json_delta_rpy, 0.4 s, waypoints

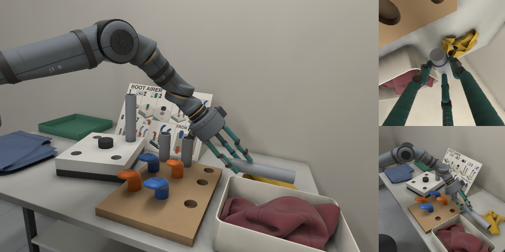R 640 -550 109, 19 -69 -70, 93 36 -9, 49. Base. Camera -56 -584 430, 91 28 -30, 32 -94 8

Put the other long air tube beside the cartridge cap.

{"arm": {"position": {"x": -23.2, "y": 87.4, "z": 64.1}, "rotation": {"roll": 0.2, "pitch": 0.0, "yaw": -0.1}, "grip": 0.31}, "base": {"forward": -0.1, "left": 0.0, "turn_left": 0.0}}
